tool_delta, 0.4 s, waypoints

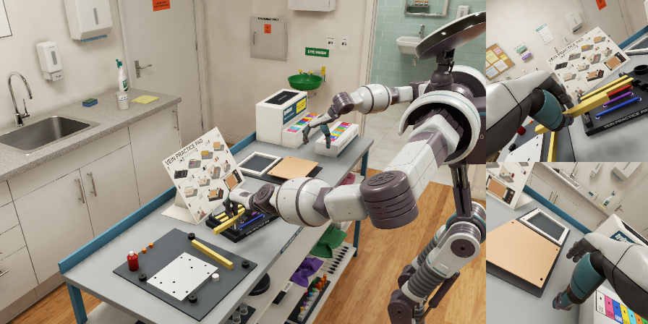R 351 892 2016, 0 100 0, -85 0 53, 100, tips 22 -2 153, 30 119 155, 6 119 154. L -49 890 1356, -26 92 29, 69 38 -62, 11, tips 21 -42 153, 34 -72 155, 9 -74 154. Base. Camera 1023, -1 44 90, 100 3 0

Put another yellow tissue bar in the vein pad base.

R500500500500500500499t500500500m500499500 L619447547509503504489t501488497i499506498m500505498
